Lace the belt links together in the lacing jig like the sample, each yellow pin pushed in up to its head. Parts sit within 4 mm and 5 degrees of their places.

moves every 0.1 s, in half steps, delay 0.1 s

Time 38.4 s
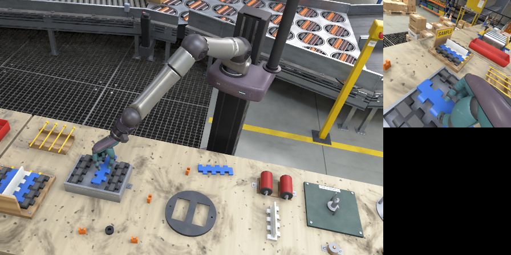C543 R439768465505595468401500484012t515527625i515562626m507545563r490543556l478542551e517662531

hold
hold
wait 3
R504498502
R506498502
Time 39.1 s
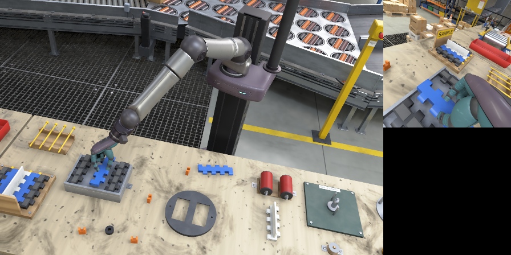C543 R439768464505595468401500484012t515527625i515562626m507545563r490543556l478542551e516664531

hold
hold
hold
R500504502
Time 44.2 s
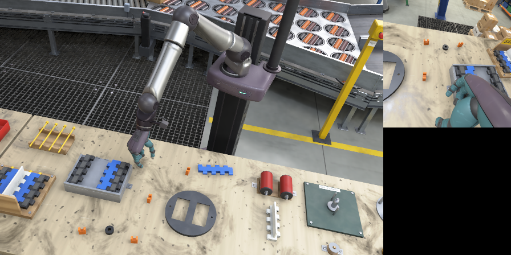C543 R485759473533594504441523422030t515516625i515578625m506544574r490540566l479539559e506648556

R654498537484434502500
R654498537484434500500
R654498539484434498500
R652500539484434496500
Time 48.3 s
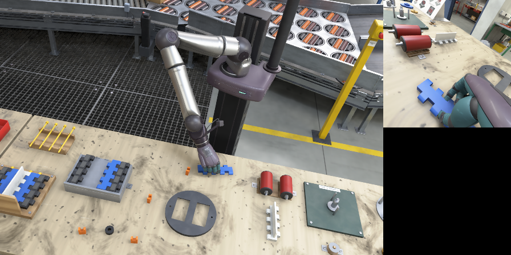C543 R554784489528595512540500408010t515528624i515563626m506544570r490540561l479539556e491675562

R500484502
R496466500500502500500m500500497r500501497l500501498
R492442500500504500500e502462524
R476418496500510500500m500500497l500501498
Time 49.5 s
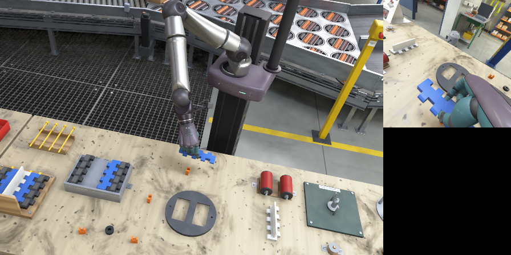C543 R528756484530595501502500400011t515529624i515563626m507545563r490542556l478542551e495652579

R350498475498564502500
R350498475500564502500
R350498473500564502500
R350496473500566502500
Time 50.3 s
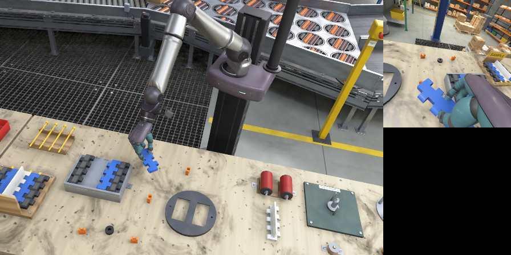C543 R477755475523595480434500425011t515529624i515563626m507545563r490542556l478542551e504644566

R354504473500566504500
R358516473500564504500
R364530473500560502500
R380544475500552502500
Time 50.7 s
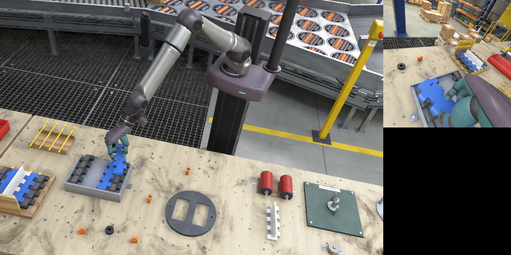C543 R451756470514595473411500455011t515529624i515563626m507545563r490542556l478542551e511648548

R402556479500544502500
R430554484502532504500
R460542490502520504500
R482526494
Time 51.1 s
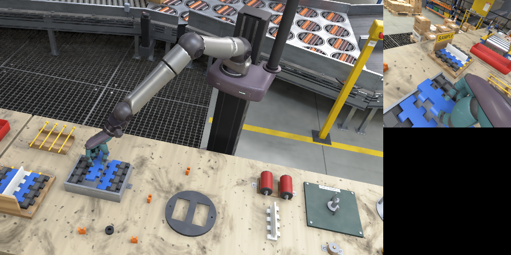C543 R432765466506595470402500480011t515529624i515563626m507545563r490542556l478542551e514664533

R494514500
R500506502500502500500
hold
hold
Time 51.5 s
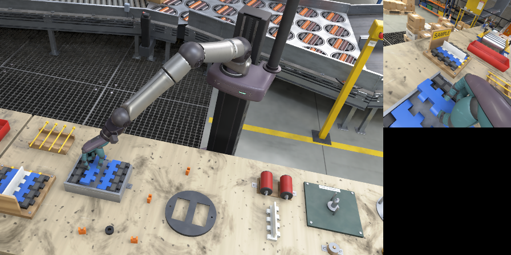C543 R430768465504596471401499484011t515529624i515563626m507545563r490542556l478542551e515670530

hold
R502500504
R502506506500498502500
R502516506
R502522504
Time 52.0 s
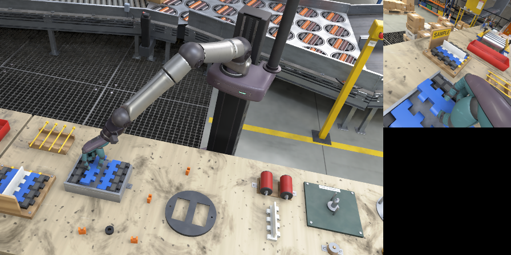C543 R430769465503596471401499485011t515529624i515563626m507545563r490542556l478542551e515670530

R502522502
R500516498500500500500
R500510500
R500508500
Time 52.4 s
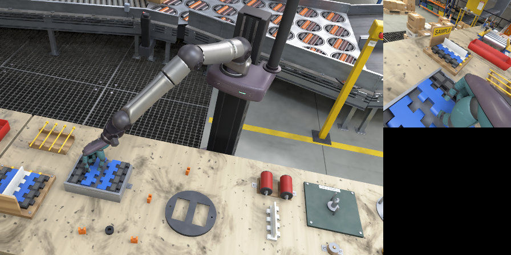C543 R430772466503596471401498484011t515529624i515563626m507545563r490542556l478542551e514672529

hold
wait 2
R502498502t501510498i501490497
R502498502500500502500t500503499i500497499
R504496502502500514500t500499500i500501500
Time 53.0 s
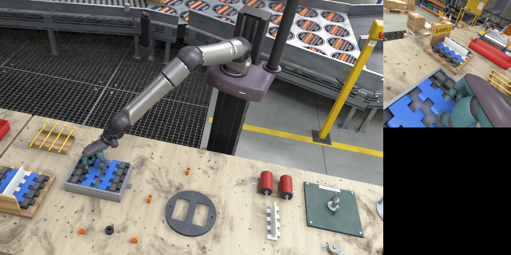C543 R430774465503596471401499484011t515528624i515563626m507545563r490542556l478542551e514674529

R506496504504502530500t500497500i500503500
R510494504506504544500t500496500i500504500
R508490504506504552500
R498488506504502544500
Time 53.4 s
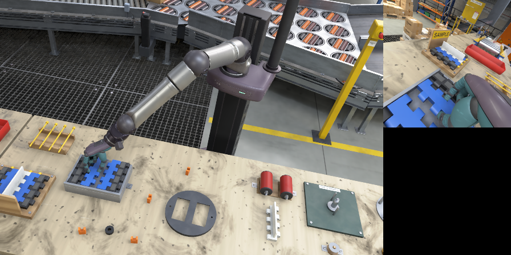C543 R430773466491596473402486485015t516526624i515567626m507545563r490542556l478542551e523675522

R486490508502500530500t498496500
R478492512500500516500
R478496514
R484498510
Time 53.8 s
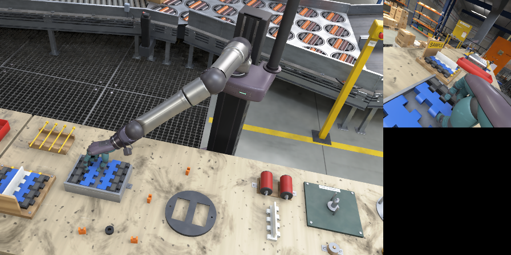C543 R428772467472593475407467485020t515522624i515569626m507545563r490542556l478542551e537685512

R488500508
hold
Rt497501500
hold
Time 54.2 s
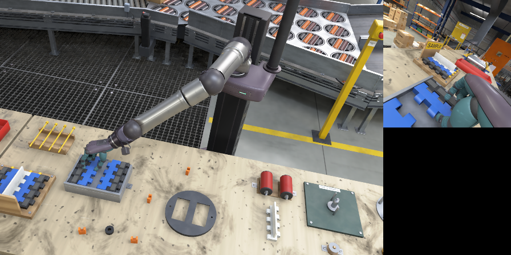C543 R426771467471592475407466485020t517522624i515569626m507545563r490542556l478542551e535686513

hold
R500498504t496499500i500503500m500499505r500500503l500499501
R502498502m500498507r500499504l501498505
R504490502m500498507r500498507l500499504
R508480502t496499500m500500506r500500504l500499503
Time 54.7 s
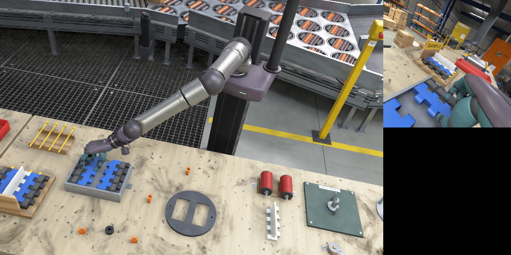C543 R425771467471592475407466485021t516522624i515571626m507544567r490542558l478540553e535686513

R518462500t496499500m500501505r500500503l500500502
R532444496500500498500m500500502r500500502
R558428490498502498500t499500500m500500502l501500502
R582422484498504496500t502501500r500500502
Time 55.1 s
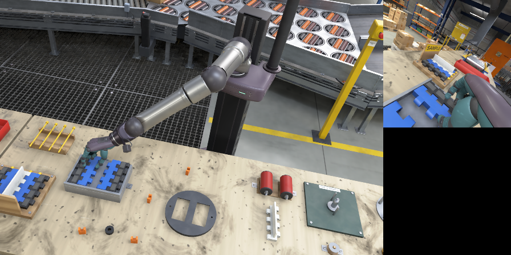C543 R428766467471592475407466485021t512521624i515572626m507543573r490541563l478540557e538681512

R608430479498504494500t503501500r500500502l500500502
R626442475498506492500
R642464473498506490500r500499501l500500501
R648480473498506490500
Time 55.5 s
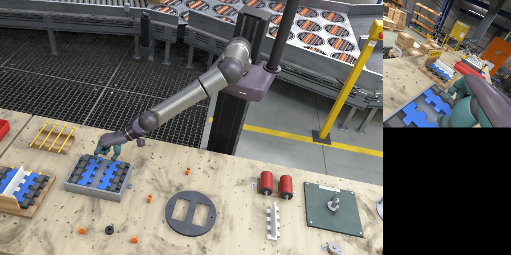C543 R444755464473593474406469488021t515522624i515572626m507543574r490541566l478540559e553669511

R652492473498506490500
R654498473498508492500
R654500471498508492500
R654500471498508492500e628510519
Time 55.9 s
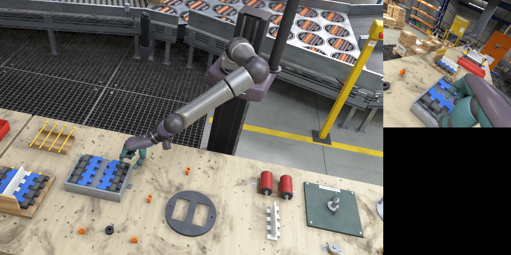C543 R469752458477594474404474492021t515522624i515572626m507543574r490540566l478539559e576666510

R654498471496506490500e618506527
R652498473496506490500e612506533
R654498473496506490500
R654500473498506490500
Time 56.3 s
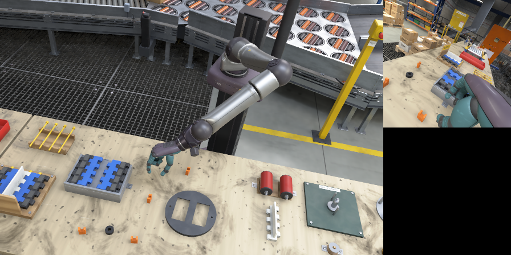C543 R495752453480594473402479496021t515522624i515572626m507543574r490540566l478539559e597668514

R654500471498506492500
R652498471496506492500
R654498473496506492500
R654498473496506490500
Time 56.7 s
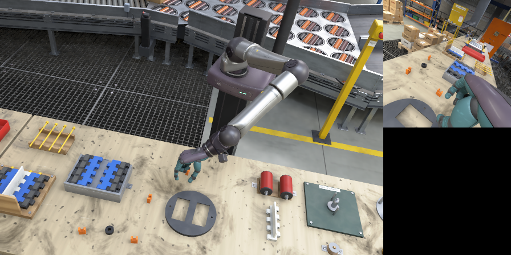C543 R522753448484595472401483500021t515522624i515572626m507543574r490540566l478539559e614671521

R654500473496506490500
R652500473496506492500
R654498471496506492500
R654498473496506492500
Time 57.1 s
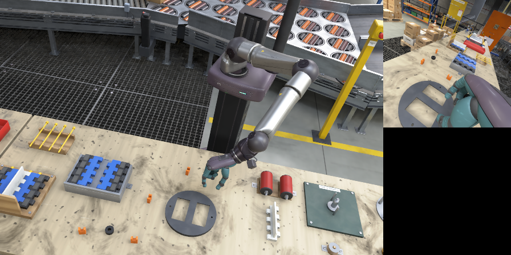C543 R548753442488594470401488504021t515522624i515572626m507543574r490540566l478539559e626674529

R654498473496506492500
R652500473496506492500
R650506473496504492500
R648516473496504492500
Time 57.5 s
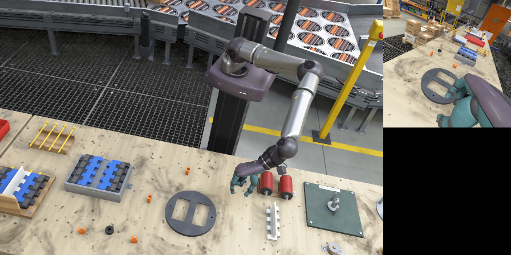C543 R574753437490594468401493508021t515522624i515572626m507543574r490540566l478539559e633678534

R638534475496504492500
R626554479496504492500
R604568483496504492500
R582572488
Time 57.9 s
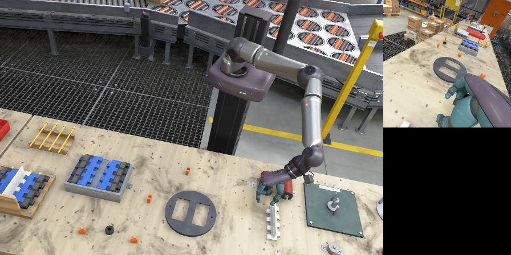C543 R598758432493594466401497511021t515522624i515572626m507543574r490540566l478539559e635685534

R552560492498502496500
R530542498
R512522500
hold
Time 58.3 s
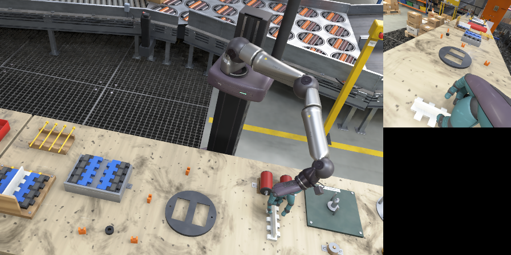C543 R609768430495593465401499512021t515522624i515572626m507543574r490540566l478539559e633694532

hold
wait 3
R498496504
hold
R498496504
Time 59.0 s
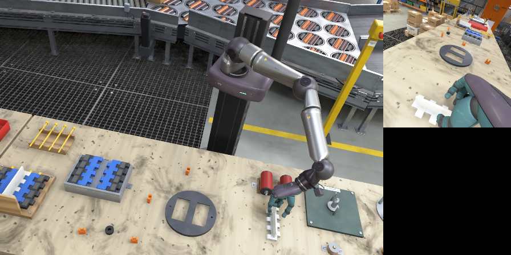C543 R610770430495593465401500512021t515522624i515572626m507543574r490540566l478539559e633695531

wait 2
R498502502t500505500i500494500
R498510504
R498522504498500500500t500505500i500493500
R498532504t500504500i500493500
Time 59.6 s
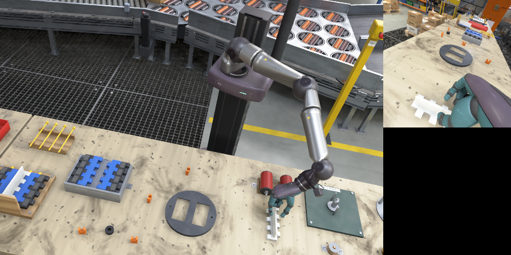C543 R609771430495593465401500512014t515526624i515567626m507543574r490540566l478539559e633695531

R500530504t500504500i501493500
R498524504t500504500i501493500
R498514504t500504500i501493500
Rt500505500i501493500
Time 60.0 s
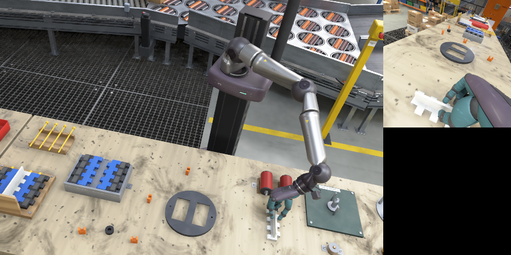C543 R609776430495593464401500512005t515531624i516558626m507543574r490540566l478539559e632698531

Rt500505500i501493499
Rt500505500
Rt500501500i500497499
Rt500505498i501494498m500500499r500500499
Ri501493498m500500497r500500497l501500498
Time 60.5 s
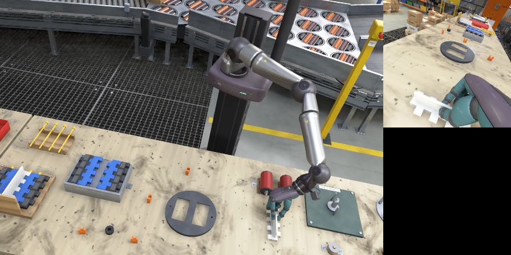C543 R609776430495593464401500512000t515535625i516553626m507543574r490540566l478539559e632699531

Rt500506498
Rm500500497r500500497l500500497
Rm500500497r500500497
Rm500500497l500500498
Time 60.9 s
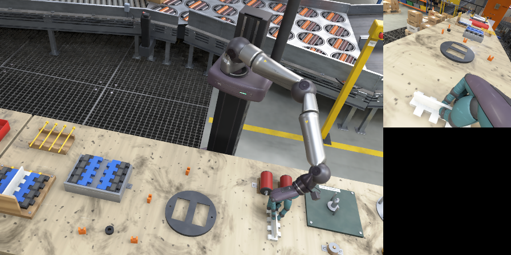C543 R609776430495593464401500512000t515535624i517552626m507543571r491540563l479540556e632699531

hold
R500492502m500500498r499501499l500501499
R498482502e502496504
R494464504e508488508
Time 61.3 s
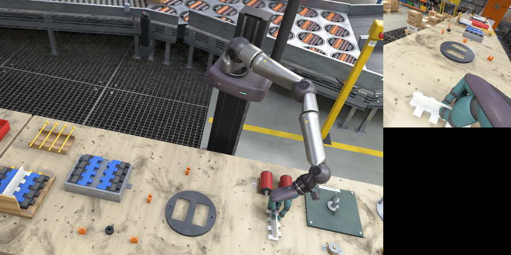C543 R609776430495593464401500512000t515535624i517552626m507544568r490540561l478540555e632699531

R484444506e512470514
R464424510
R436414516
R408410522
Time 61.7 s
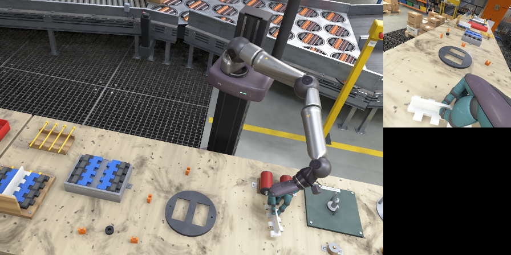C543 R606767431495593464401500512000t514535624i517552626m507544567r490541560l478541555e634694533

R384410527
R376414529500502500500
R378420531t502506499r500501499
R396434527
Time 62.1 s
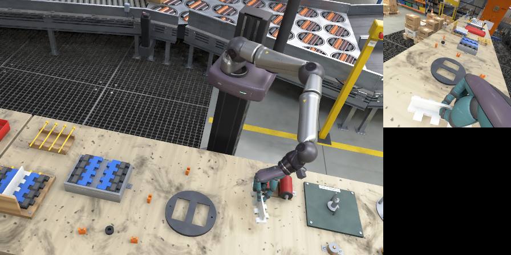C543 R588752435496593464401500513000t514535624i517552626m507544567r490541560l478541555e635680535

R422450520
R452468512
R476482508
hold
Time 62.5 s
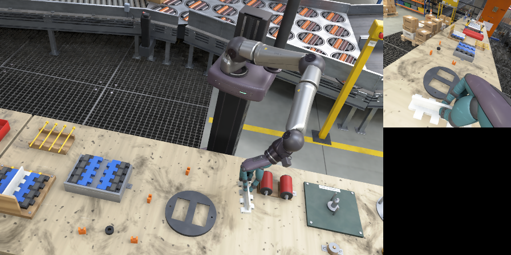C543 R575745438495593464401500513000t515535625i517552626m507544567r490541560l478541555e632671536

hold
hold
B500499500
B503492500
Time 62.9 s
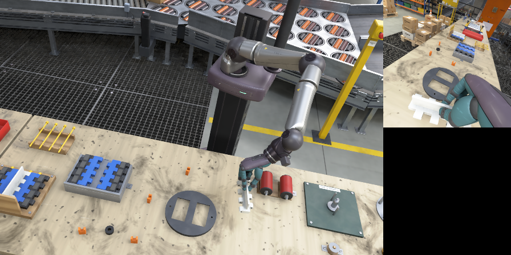C543 R575744438495593464401500513000t515535625i517552626m507544567r490541560l478541555e632671536

B507478500
B511463500
B514452500
B516448500
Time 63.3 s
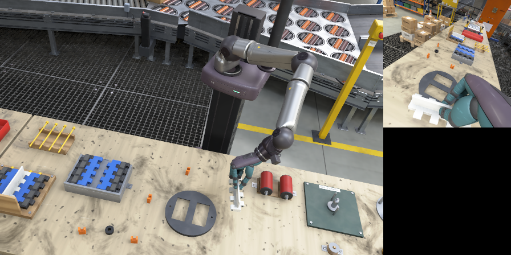C543 R563744439495593464401500513000t515535625i517552626m507544567r490541560l478541555e623671537

B515450500
B513458500
B509470500
B504485500
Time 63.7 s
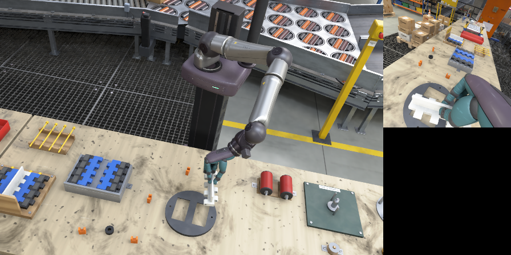C543 R541744443495593464401500513000t515535625i517552626m507544567r490541560l478541555e601671540

hold
R504498502
hold
hold
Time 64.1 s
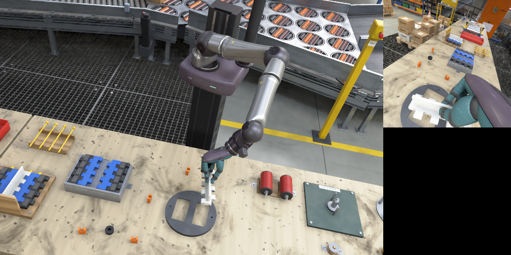C543 R541744443495593464401500513000t515535625i517552626m507544567r490541560l478541555e598671541

hold
hold
hold
hold
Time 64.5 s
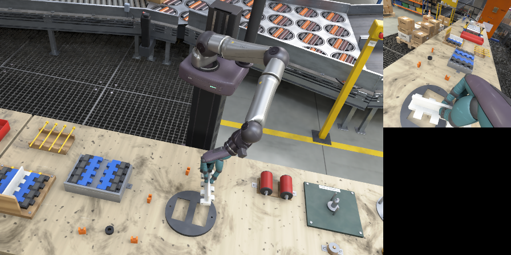C543 R540744443495593464401500513000t515535625i517552626m507544567r490541560l478541555e598671541

R486498506
R468498510
R434498516
R406498522
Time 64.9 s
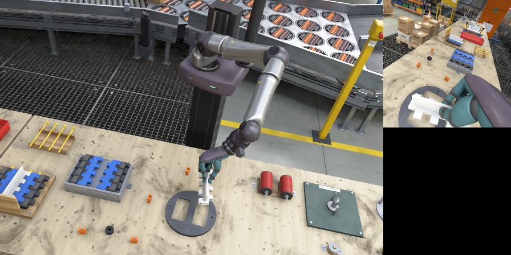C543 R537745444495593464401500513000t515535625i517552626m507544567r490541560l478541555e597670540

R378496527500502500500
R360498533
R352498535
R350498535
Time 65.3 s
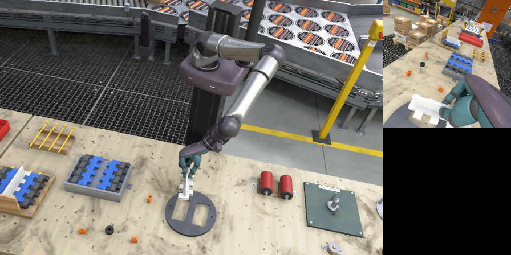C543 R517744448495593464401500514000t515535625i517552626m507544567r490541560l478541555e591666537

R348496535500502500500
R348496535
R348498537
R348498537498502500500
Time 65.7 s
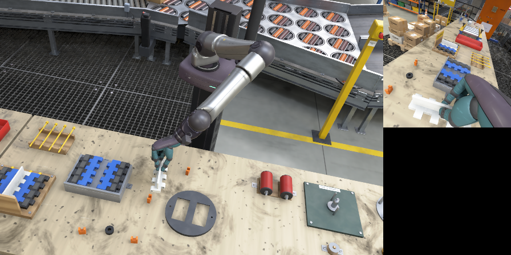C543 R492744453495593465401500515000t515535625i517552626m507544567r490541560l478541555e579661530

R348498537
R348498535
R350504533500502500500
R356514533
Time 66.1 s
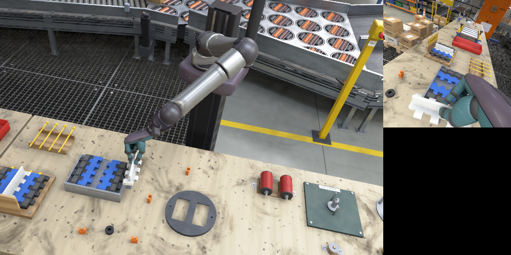C543 R466745459495593464401500515000t515535625i517552626m507544567r490541560l478541555e561656524

R364536533
R376554531
R398568527498502502500
R420568520
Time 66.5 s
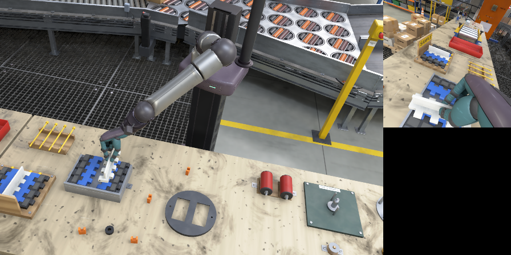C543 R444751463495593465401500516000t515535625i517552626m507544567r490541560l478541555e541657519

R448554514
R470536510
R488516504500500500500
R496506504
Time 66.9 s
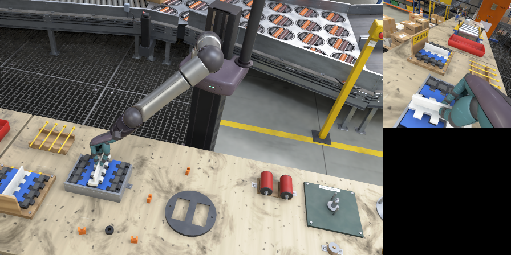C543 R435760465494593464401500517000t515535625i517552626m507544567r490541560l478541555e531663516

hold
hold
hold
hold
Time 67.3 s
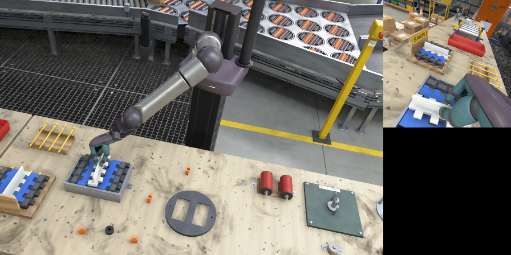C543 R435761465494593464401500517000t515535625i517552626m507544567r490541560l478541555e531664516

hold
R500498502
R502498502
hold
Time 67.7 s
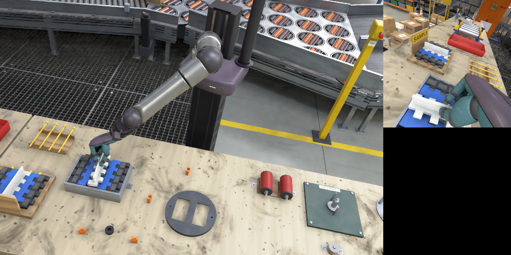C543 R435761465494593464401500517000t515535625i517552626m507544567r490541560l478541555e531664516

hold
hold
hold
R498504504498510500500
R498508506496520500500
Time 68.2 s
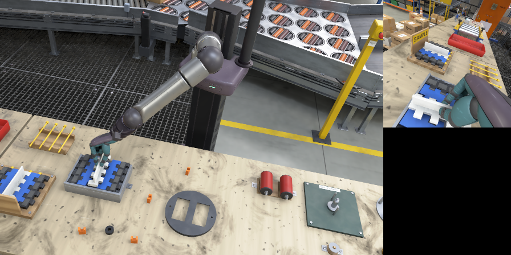C543 R435761465494593464401500517000t515535625i517552626m507544567r490541560l478541555e531664516

R500510506496520500500
R500508502
R498506502
R498506502
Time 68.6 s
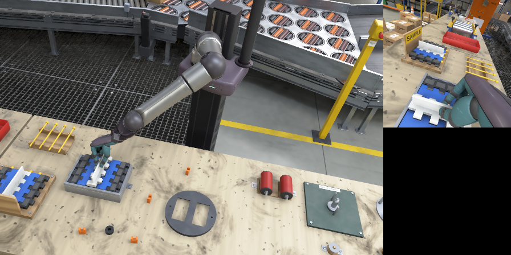C543 R435763466490593464403500526000t515535625i517552626m507544567r490541560l478541555e534669514

hold
R500502502
R500506502
R500510502
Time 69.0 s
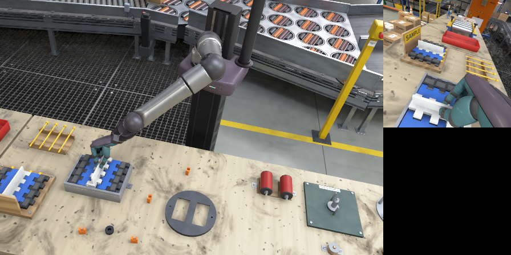C543 R435764466490593464404500526000t515535625i517552626m507544567r490541560l478541555e534670514

R498512502
R498512502
hold
R500504502
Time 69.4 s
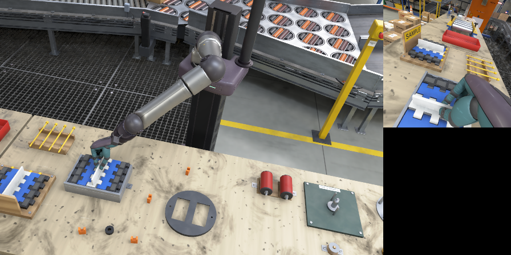C543 R435766465490593464403500526000t515535625i517552626m507544567r490541560l478541555e534671513

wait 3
Rt502506498i501495499
Rt502501500i500504501
Rt501486502i498520503m500500502r500500501
Rt500469502i498541501m500500505r500500502l501500501
